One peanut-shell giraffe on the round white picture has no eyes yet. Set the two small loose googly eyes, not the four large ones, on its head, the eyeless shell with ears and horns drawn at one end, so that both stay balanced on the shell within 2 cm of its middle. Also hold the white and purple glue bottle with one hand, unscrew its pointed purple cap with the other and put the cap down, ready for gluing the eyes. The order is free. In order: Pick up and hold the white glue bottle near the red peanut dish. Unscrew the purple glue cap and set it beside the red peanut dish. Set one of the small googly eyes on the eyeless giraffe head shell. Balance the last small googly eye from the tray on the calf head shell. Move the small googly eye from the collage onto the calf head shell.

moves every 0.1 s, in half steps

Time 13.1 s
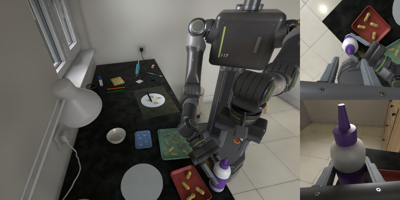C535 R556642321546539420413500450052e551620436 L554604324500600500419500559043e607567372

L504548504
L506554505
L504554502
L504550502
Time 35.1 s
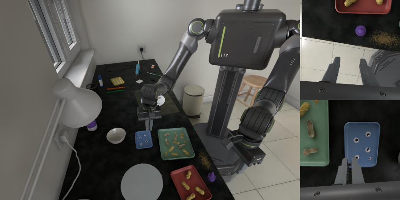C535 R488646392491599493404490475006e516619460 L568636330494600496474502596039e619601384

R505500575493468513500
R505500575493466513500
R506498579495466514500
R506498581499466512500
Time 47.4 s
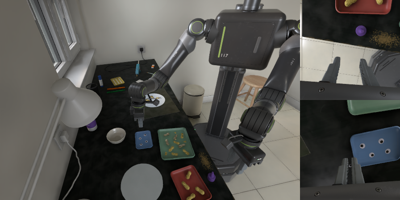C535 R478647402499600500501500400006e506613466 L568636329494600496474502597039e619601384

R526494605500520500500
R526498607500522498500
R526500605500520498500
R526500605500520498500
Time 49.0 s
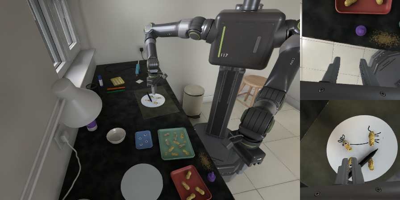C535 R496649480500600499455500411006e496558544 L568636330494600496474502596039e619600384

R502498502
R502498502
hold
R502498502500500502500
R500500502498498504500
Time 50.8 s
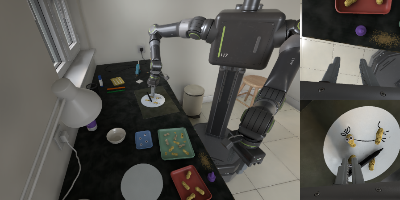C535 R493656483485598485472481406006e504562552 L568636330494600496474502596039e619600384

hold
R502500500
R502502500
hold
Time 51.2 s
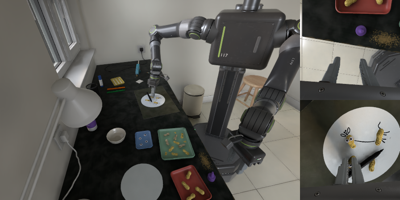C535 R493657483485598485472481406006e505564553 L568636330494600496474502596039e619600384

hold
R502498500500500500505
hold
hold
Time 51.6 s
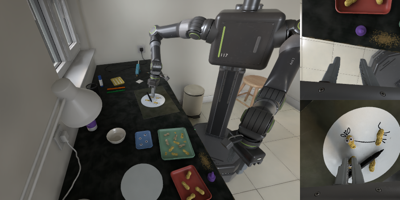C535 R493657483486598485472482406006e505564553 L568636330494600496474502596039e619600384

hold
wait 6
R502498502
hold
R502500502
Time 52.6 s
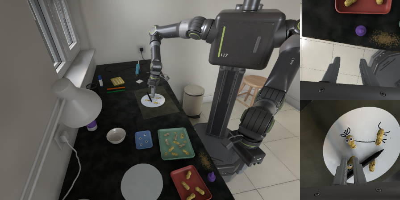C535 R493657483486598485472481406011e505564553 L568636330494600496474502597039e619600384

hold
hold
R502488502
R504480502500498502505
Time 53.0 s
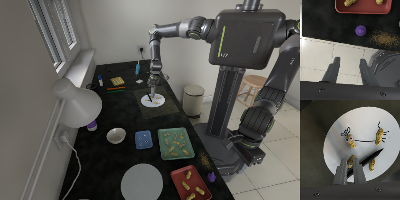C535 R493655483485598485472481406011e505562553 L568636330494600496474502596039e619600384

R504482502502492500500
R504488502502486500500
R504492504504476500500
R503496506506468499500
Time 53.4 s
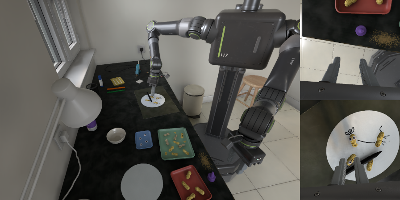C535 R494653483488598486486484402016e501556550 L568636330494600496474502597039e619600384

R501498506506466499500
R501498506506466501500
R502496504506464501500
R504496504506464499500
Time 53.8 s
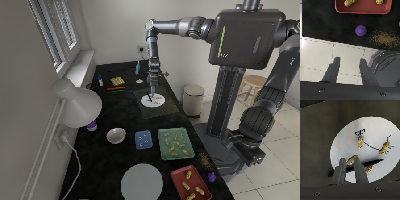C535 R494653484491599487509488401016e499553548 L568636330494600496474502597039e619600384

R501498506504466498500
R501498506504466500500
R501496506506464501500
R503496506506464501500
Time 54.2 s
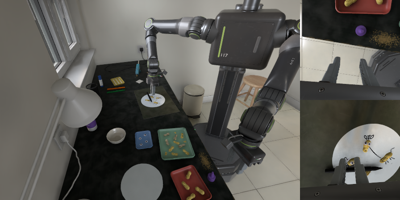C535 R493653485495599490539493408016e497551547 L568636330494600496474502596039e619600384

R501496506506464501500
R501496506506464499500
R501498506506466499500
R501498506506466501500
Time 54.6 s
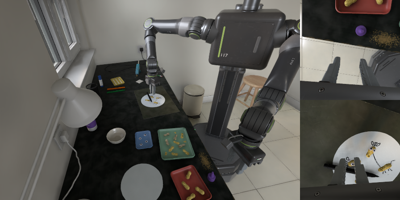C535 R493653486498600493560496420016e496551546 L568636330494600496474502596039e619600384

R501496506506464501500
R501496506506464501500
R501496506506468501500
R501498506506472499500
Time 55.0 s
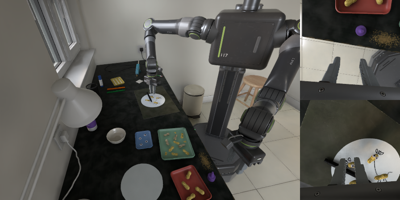C535 R493653488500600498580499441016e496551545 L568636330494600496474502597039e619600384

R502498504504478498500
R502496504502486500500
hold
R504498500500498500500
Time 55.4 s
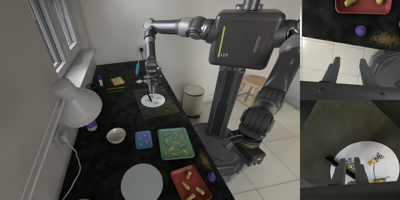C535 R493653488500600500586500448016e496552545 L568636330494600496474502597039e619600384

hold
R502498502
hold
R502498502500500502494
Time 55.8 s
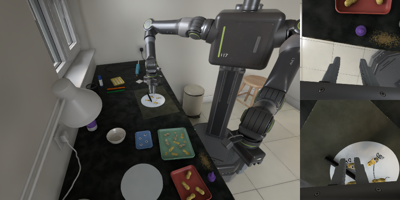C535 R493653488500600500586500448016e496552545 L568636330494600496474502596039e619600384

R500506500
R500514498500500500500
R502516498
R502514500
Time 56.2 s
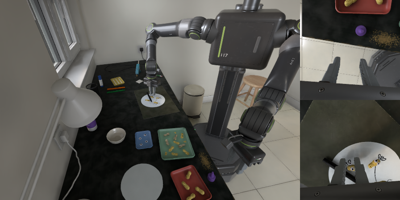C535 R493656488500600500586500449016e499559548 L568636330494600496474502596039e619600384

hold
hold
hold
hold
hold
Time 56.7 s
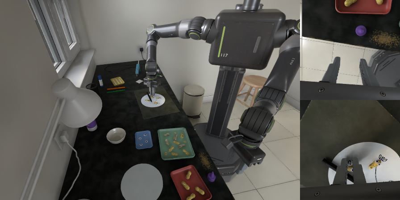C535 R493657487500600500586500448010e500562549 L568636330494600496474502596039e619600384

R504500502
R504502502
R504504502
R502504500
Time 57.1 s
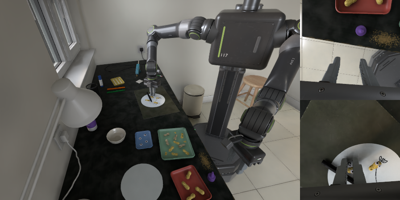C535 R493658488500600500586500449010e501563549 L568636330494600496474502596039e619600384

R502502500
R502502500
R502502502
R502498500
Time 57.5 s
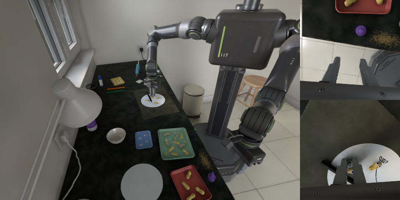C535 R493658488500600500586500449010e502564549 L568636330494600496474502596039e619600384

hold
hold
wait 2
R502498502
hold
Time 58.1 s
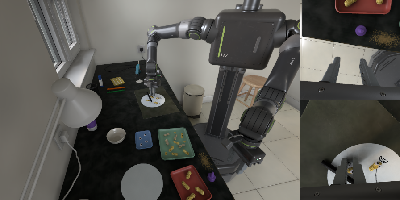C535 R493658488500600500586500449010e502564549 L568636330494600496474502597039e619600384

hold
hold
hold
R502498500500500500497
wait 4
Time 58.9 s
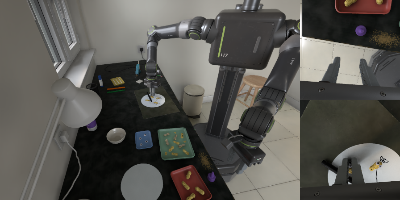C535 R493658488500600500586500448006e502564549 L568636330494600496474502596039e619600384

hold
hold
R504496502
R504492504
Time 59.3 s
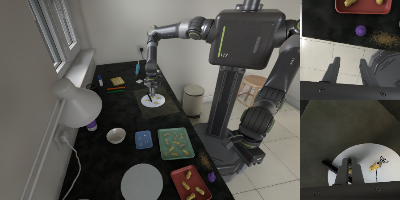C535 R493658488500600500586500448006e502564549 L568636330494600496474502597039e619600384

R505488507
R507488509
hold
hold
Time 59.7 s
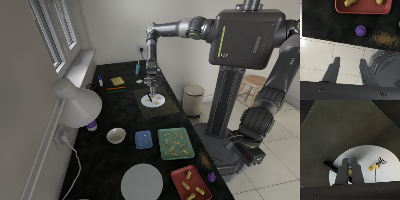C535 R494656489500600500586500449006e500559549 L568636330494600496474502597039e619600384

hold
R499498506500504500500
R499498510500508500500
R497498514500514500500
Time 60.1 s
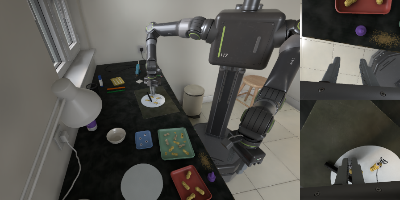C535 R494656490500600500585500447006e500557549 L568636330494600496474502596039e619600384

R494500518500518500500
R496500516500516502500
R499502510500512502500
R502504504500506500500
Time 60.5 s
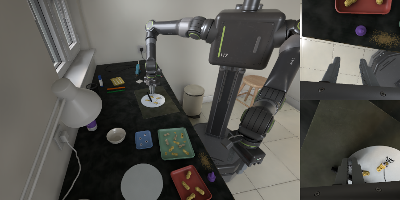C535 R492657493500600500577500436006e499555549 L568636330494600496474502597039e619600384

R502506502
hold
hold
hold
R502498500500500500505
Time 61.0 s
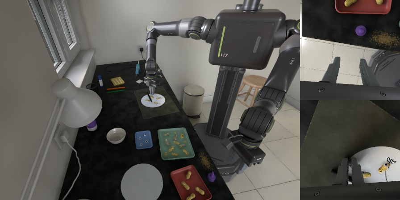C535 R492658493500600500577500436006e500557549 L568636330494600496474502597039e619600384

hold
hold
hold
hold
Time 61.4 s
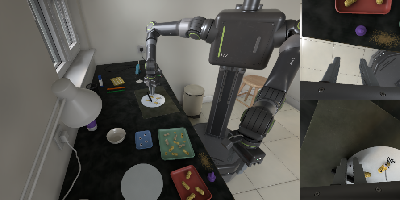C535 R492658493500600500577500436011e500557549 L568636330494600496474502596039e619600384

hold
R502492502
R502486502
R504486496504500496500
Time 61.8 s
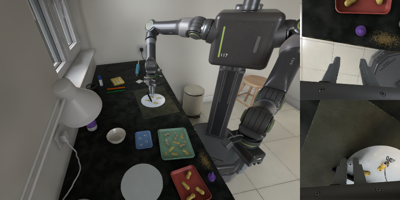C535 R492656493501600500577500436011e499554548 L568636330494600496474502596039e619600384

R509492493511500493500
R511496487515500489500
R514496483520500484500
R516496483520500484500
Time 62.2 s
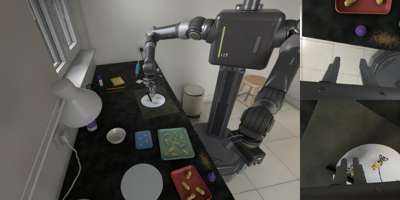C535 R494656489510599513577500436011e499565547 L568636330494600496474502596039e619600384

R513498485515500485500
R509500489511500491500
R505504492506500497500
R502506496502500498500
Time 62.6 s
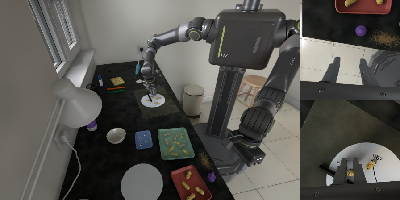C535 R496656487516597520577500436011e501577544 L568636330494600496474502596039e619600384

hold
hold
hold
R500498500502500498500
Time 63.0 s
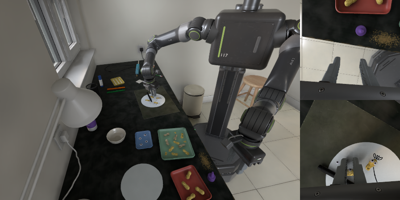C535 R496657487517596520577500436011e502579543 L568636330494600496474502596039e619600384

R498498498504500496500
R496498498507500495500
R496498498509500495500
R500498498509500495500
